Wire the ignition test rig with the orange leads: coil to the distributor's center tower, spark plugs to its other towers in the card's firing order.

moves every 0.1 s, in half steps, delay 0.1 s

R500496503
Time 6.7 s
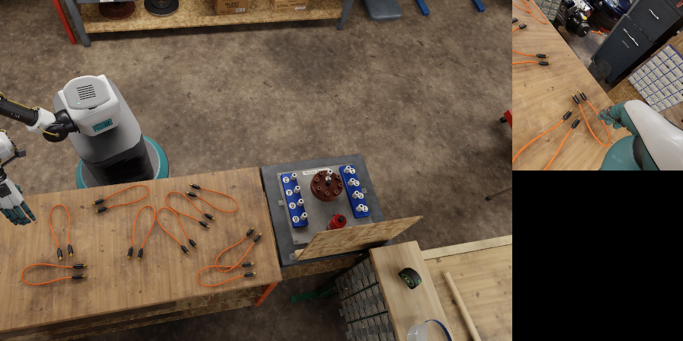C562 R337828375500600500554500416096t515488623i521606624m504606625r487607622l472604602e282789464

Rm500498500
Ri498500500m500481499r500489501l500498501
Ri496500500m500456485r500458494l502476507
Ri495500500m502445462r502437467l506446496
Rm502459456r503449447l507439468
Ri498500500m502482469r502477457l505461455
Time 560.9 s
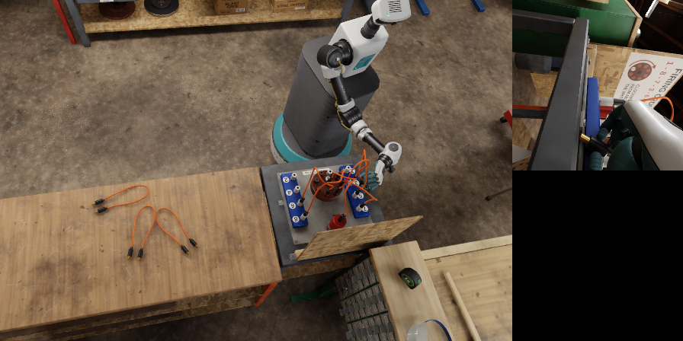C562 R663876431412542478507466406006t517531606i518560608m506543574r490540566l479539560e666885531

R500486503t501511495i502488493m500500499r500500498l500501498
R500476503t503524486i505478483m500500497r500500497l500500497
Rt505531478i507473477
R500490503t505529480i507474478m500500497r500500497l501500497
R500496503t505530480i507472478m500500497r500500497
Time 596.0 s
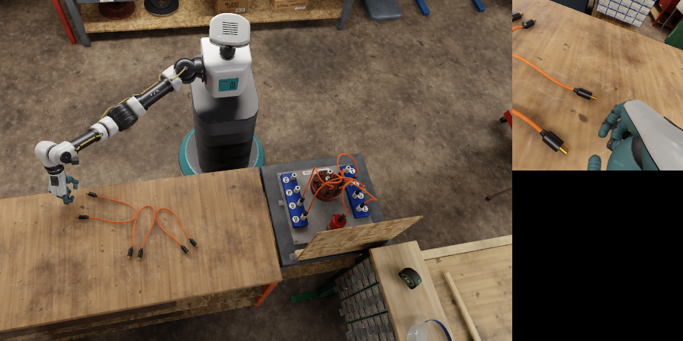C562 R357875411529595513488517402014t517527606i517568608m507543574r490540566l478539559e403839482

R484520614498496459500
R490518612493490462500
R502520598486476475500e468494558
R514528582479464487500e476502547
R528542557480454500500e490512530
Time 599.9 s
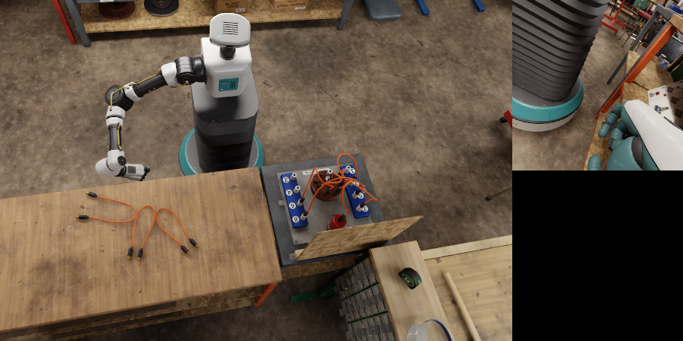C562 R407926458497598519599500513014t517527606i517568608m507543574r490540566l478539559e390856517

R502476501e506490502
R500466503497500500500e509486504
R500456503e514482505
R502448504e515476503
R502442504e512472501
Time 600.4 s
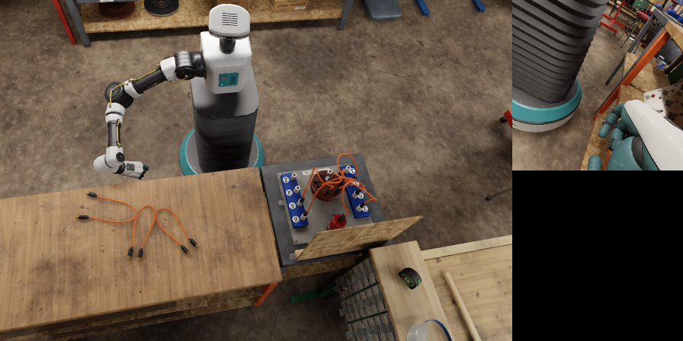C562 R407918457498598518599500513014t517527606i517568608m507543574r490540566l478539559e391851518

R502438501e509464501
R502442501e509466501
R502448501e510470500
R502456504e513476499
R502456504e513474499
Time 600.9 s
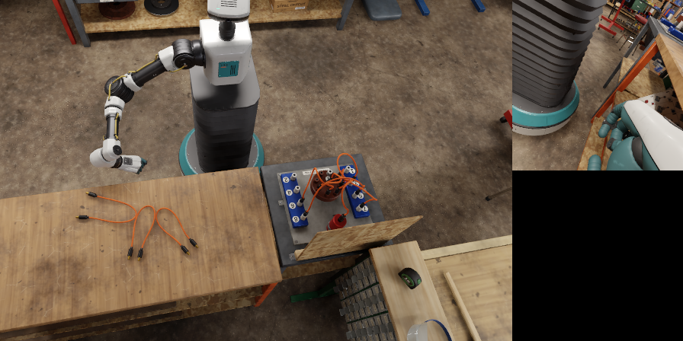C562 R407904457498598518599500513014t517527606i517568608m507543574r490540566l478539559e393842519

R500454503e511470498
R502452501e510468497
R502454501e510468497
R503454502e510468497
R503458502e511468498
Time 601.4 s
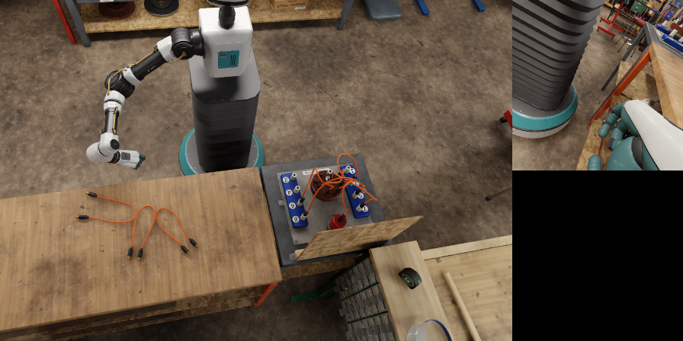C562 R407893457497598518599500513014t517527606i517568608m507543574r490540566l478539559e395834519

R502456501e510466497
R500456503e510466497
R502452504e507462498
R503452502e510462497
R502452501e509462494
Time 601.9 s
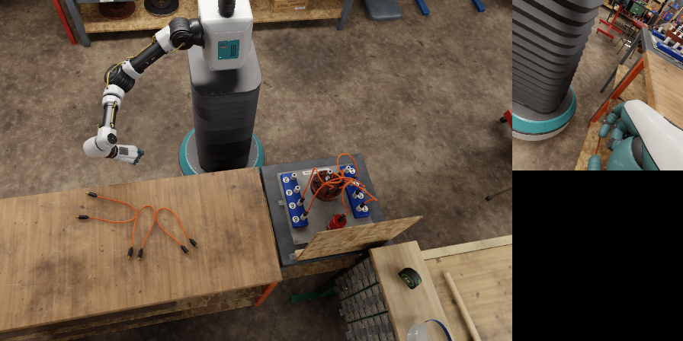C562 R407882458498598518599500513014t517527606i517568608m507543574r490540566l478539559e397824519

R502454501e508462496
R502454501502500501500e508462496
R503456502e508462496
R503460502e508464496
R500468503e511468495
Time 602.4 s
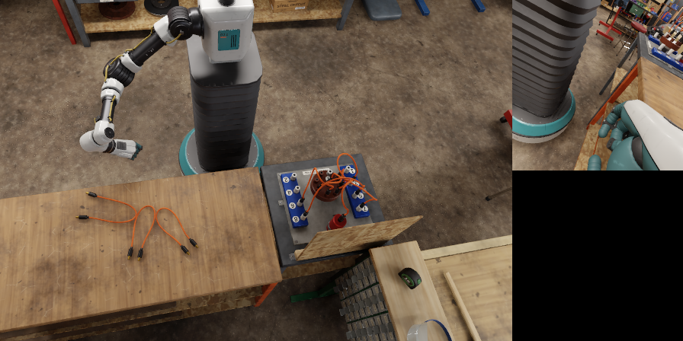C562 R407870458497598519599500513014t517527606i517568608m507543574r490540566l478539559e399812519

R500480503e508480496
hold
hold
hold
hold
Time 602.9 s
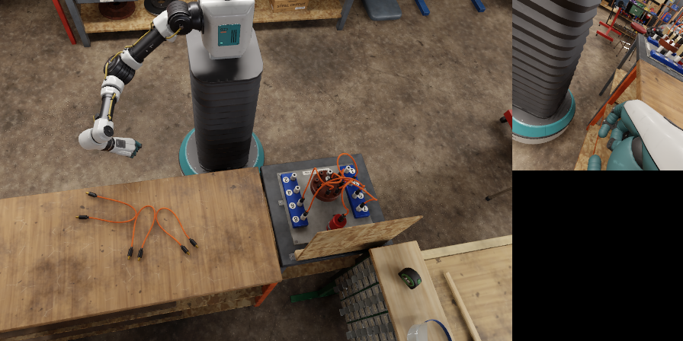C562 R407868458497598519599500513014t517527606i517568608m507543574r490540566l478539559e400810519

hold
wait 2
B499498501
B498496503
B496495505
B495494507
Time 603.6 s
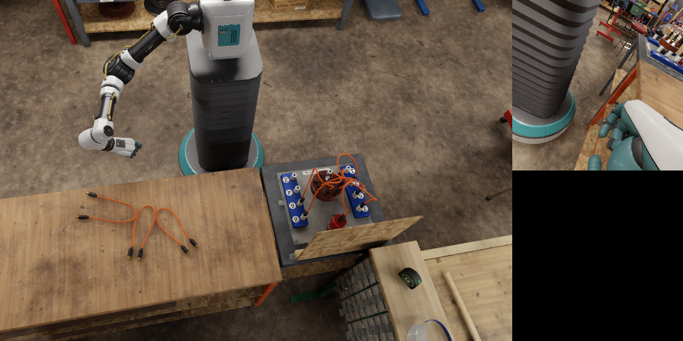C562 R407868458497598519599501514014t517527606i517568608m507543574r490540566l478539559e399810518

B495492508
B494491509
B492489511
B491488512
B491486514
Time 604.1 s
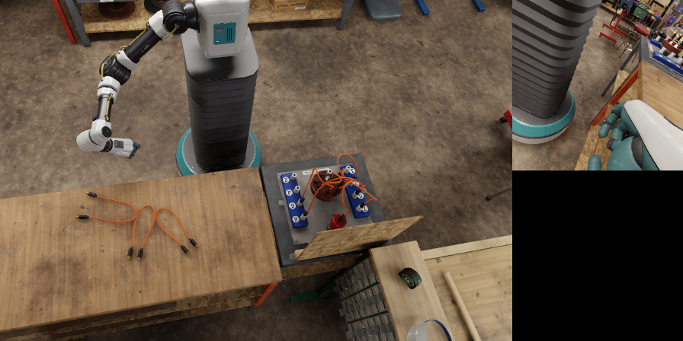C562 R405868457496598519599500517014t517527606i517568608m507543574r490540566l478539559e396810517

B490485515
B488483517
B487481518
B487480520
B486479521
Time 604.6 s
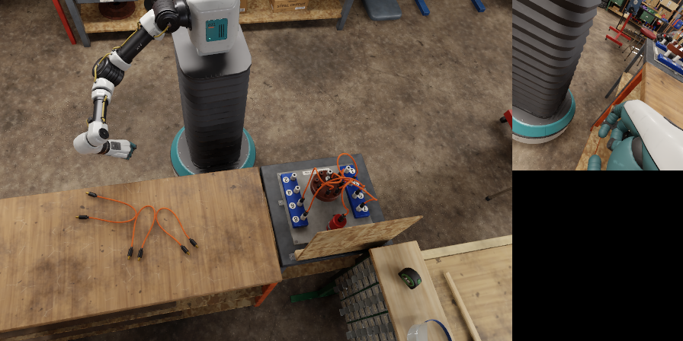C562 R401868455495598518597500523014t517527606i517568608m507543574r490540566l478539559e387810514

B485478522
B484476523
B483475524
B482474526
B482473527
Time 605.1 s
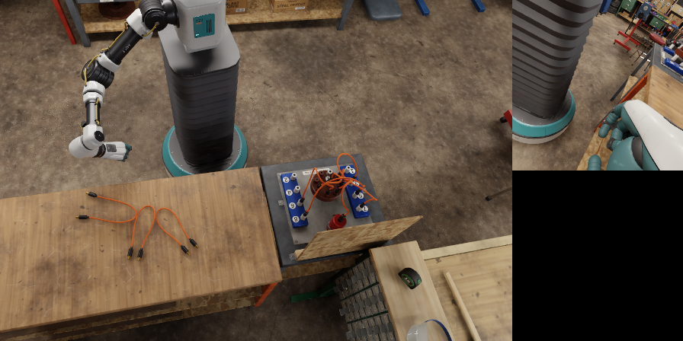C562 R396868452494598518595500531014t517527606i517568608m507543574r490540566l478539559e379810511

B481471528
B480471529
B480470530
B480469531
B479467532
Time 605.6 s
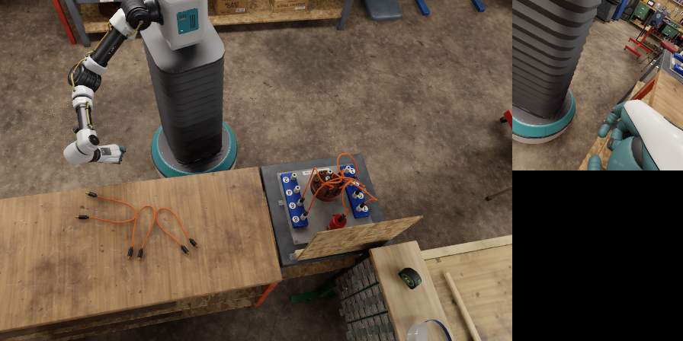C562 R390868447492598517591500542014t517527606i517568608m507543574r490540566l478539559e365810502

B478467532
B477466533
B477465534
B477465535
B476464535
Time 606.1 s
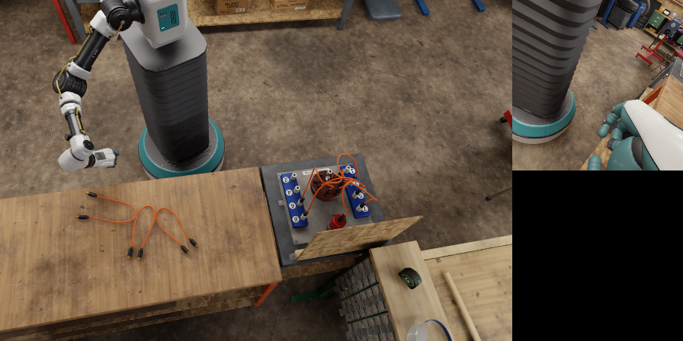C562 R385868442490598516586500552014t517527606i517568608m507543574r490540566l478539559e355810495

B476463536
B476463536
B475462537
B475462537
B475462537
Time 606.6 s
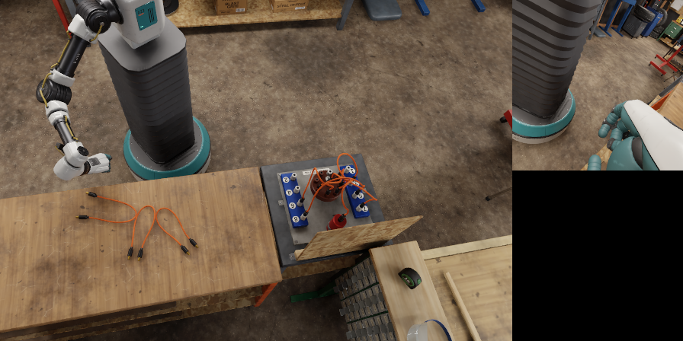C562 R380868435488598515578500563014t517527606i517568608m507543574r490540566l478539559e342810483

B475462537
B475461538
B475462538
R502498501 B475462538
B475462538
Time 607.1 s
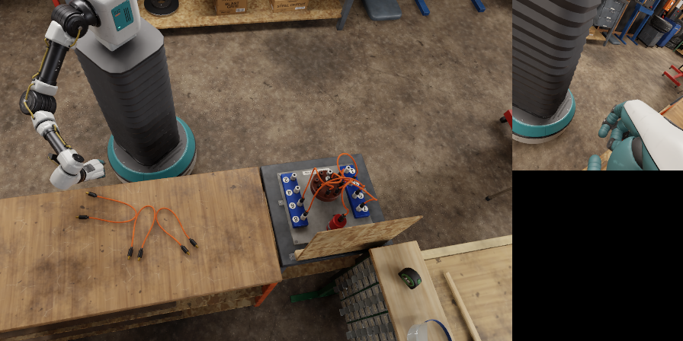C562 R375868427486598513568500573014t517527606i517568608m507543574r490540566l478539559e331809470

B475461537
B475462537
B475462537
B475462537
B476463536
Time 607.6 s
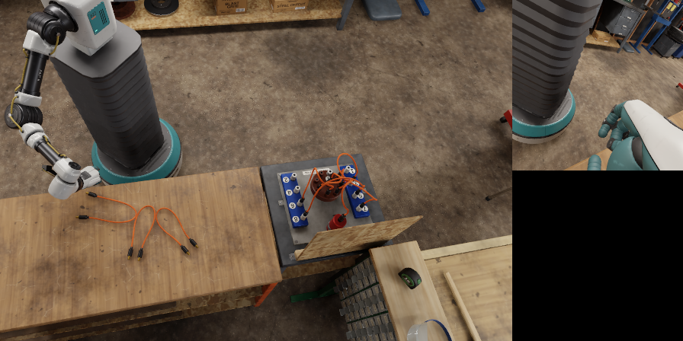C562 R372868418484598511557500582014t517527606i517568608m507543574r490540566l478539559e322810455

B476464536
B477464535
B476464535
B477465535
B478466534
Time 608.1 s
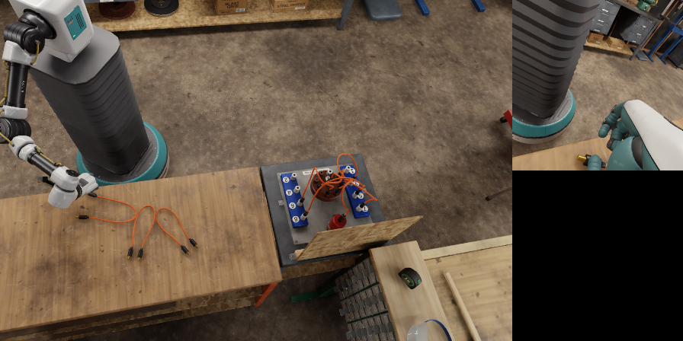C562 R370868410483598508546500589014t517527606i517568608m507543574r490540566l478539559e316810439

B478467532
B478467532
B479468531
B480469530
B480471529
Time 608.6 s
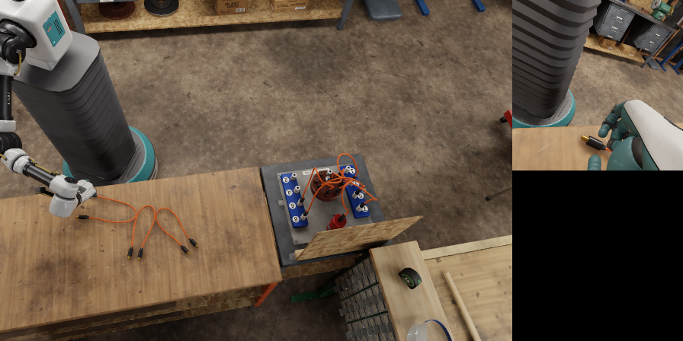C562 R368868401482598506534500594014t517527606i517568608m507543574r490540566l478539559e311810422

B481472529
B482473527
B483474526
B483475525
B484476523
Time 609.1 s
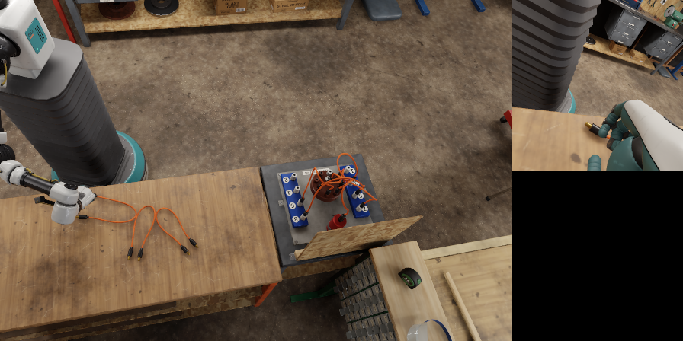C562 R369868395481598504525500597014t517527606i517568608m507543574r490540566l478539559e310810412

B485477522
B486479521
B486480520
B487482518
B488483517
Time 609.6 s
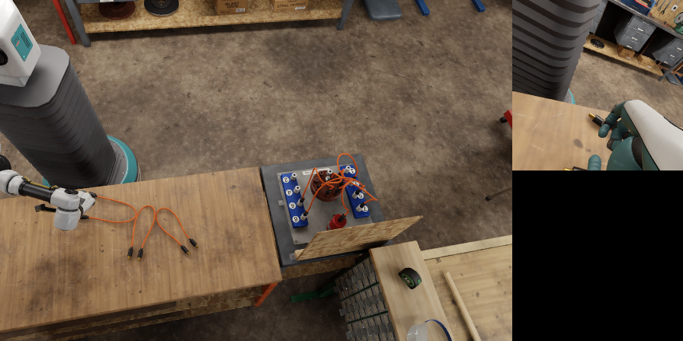C562 R369868390481598503517500599014t517527606i517568608m507543574r490540566l478539559e309810401

B490485515
B491486514
B491487513
B492489511
B493490509
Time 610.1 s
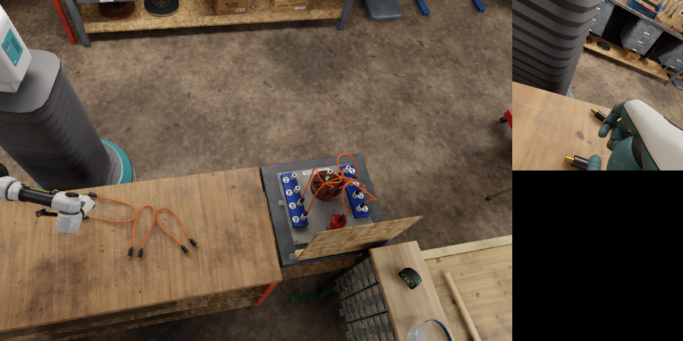C562 R370868386481598502511500599014t517527606i517568608m507543574r490540566l478539559e309810393

B494492508
B496494507
B497495505
B498496503
hold
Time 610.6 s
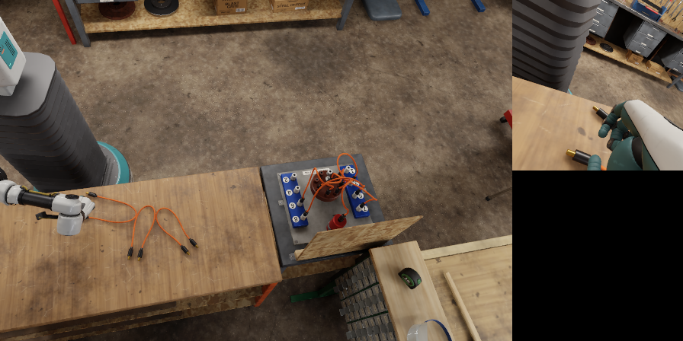C562 R370868384481598501508500600014t517527606i517568608m507543574r490540566l478539559e309810390

hold
hold
R499512502
R500530497500502500500
R499544494
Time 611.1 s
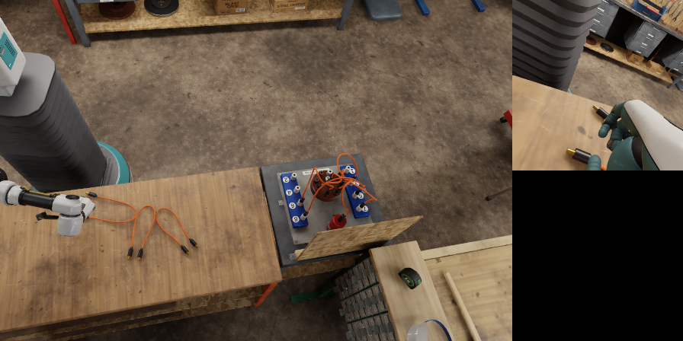C562 R370870384481598501508500600014t517527606i517568608m507543574r490540566l478539559e310811392

R499546494500502500500
R498540499
R499530502
R499522502
R499514502
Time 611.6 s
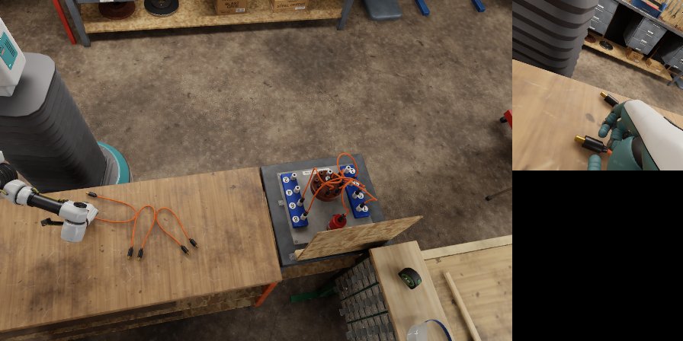C562 R370881383481598502510500600014t517527606i517568608m507543574r490540566l478539559e315816397

R500506503
hold
hold
hold
R496496502t501505500i501495500
hold
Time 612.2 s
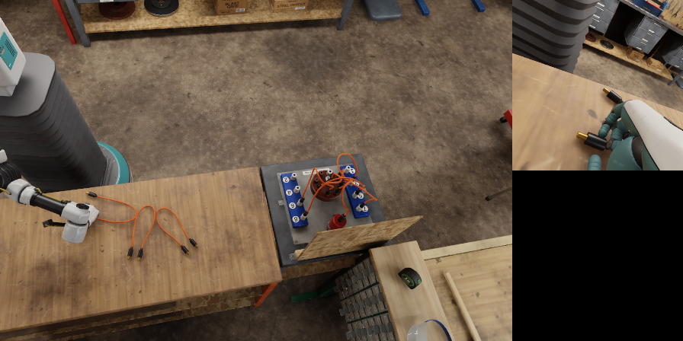C562 R370882383481598502510500600014t517527606i517568608m507543574r490540566l478539559e316816397

Ri501495500
Rt500502500i500495500
Ri500495500
Rt500499500i500499500
Rt501510494i502489493m500500499r500500499l501500499
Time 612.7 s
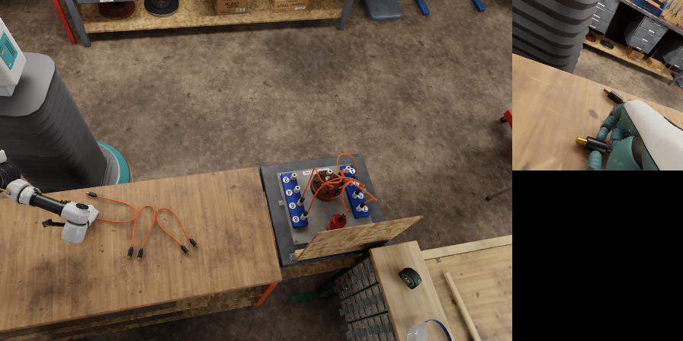C562 R370882383481598502510500600005t518531607i518561608m507543574r490540566l478539559e315816397

Rt503522486i505479485m500500497r500500497l501500497
Rt505530479i507474478
Rt503528480i506474479m500500497r500500497
Rt503529480i507472479m500500497r500500497l500500498
Ri507472478m500500497l500501498
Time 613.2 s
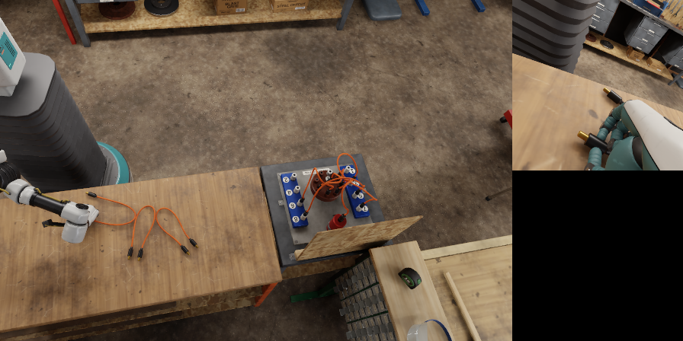C562 R370882382481598502510500600001t520535605i518559607m507543571r490540563l479539556e315816397

Ri507471477m500500497r500500497l500501498
Rm500500497r500500497l500501498
R500492503
R500482503i507471476m500500497r499501498l500501498
R499468502
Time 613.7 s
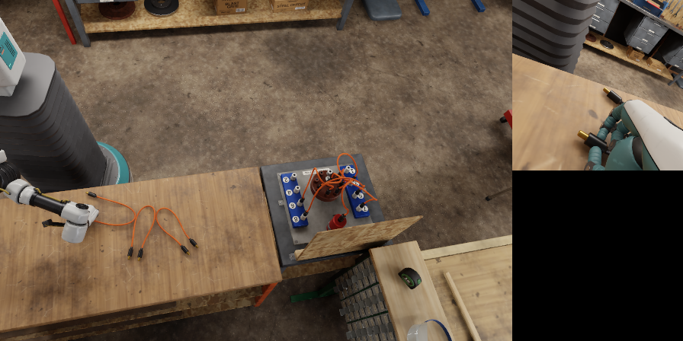C562 R370882383481598502510500600001t520536605i518560607m507543566r491540558l479540553e315816397

R499454502
R498436503t501527479m500501499r500501499l500501499
R498418503
R499406502
R499404502i507470475m500501499r500501499
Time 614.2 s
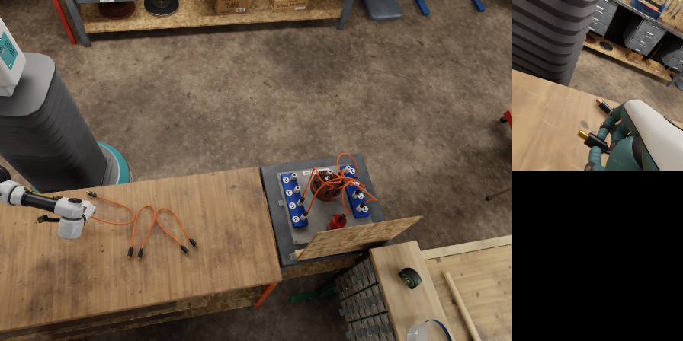C562 R370869383481598501509501600001t520536605i518560607m507544563r490542557l478542551e310810391

R499404502
R498404503
R499402502
R499404502
R500402503
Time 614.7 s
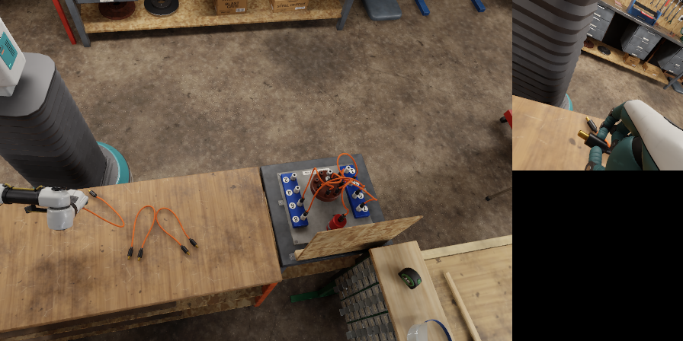C562 R370845382481598501509501600001t520536605i518560608m507545562r490542556l478542551e305793381

R499402504
R499412504
R499426502
R499448502
hold
